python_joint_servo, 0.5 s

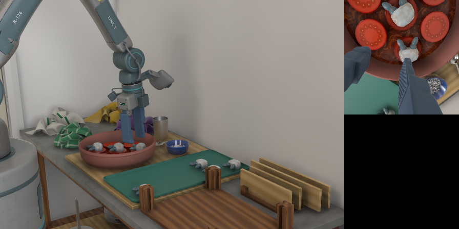R joints -19 34 117 3 24 70, 508 172 101, 9 5 -99, 79 60 11, 48. Torso joints 232. Base. Camera 49 -1374 622, 33 90 -28, 93 -36 -4
arm.servo_j([-0.335, 0.587, 2.034, 0.048, 0.411, 1.217])
arm.gripper.move(0.048)
torso.move(0.232)
base.move(0.000, 0.000, 0.000)

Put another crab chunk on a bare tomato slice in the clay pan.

arm.servo_j([-0.150, 0.669, 1.869, 0.016, 0.419, 1.780])
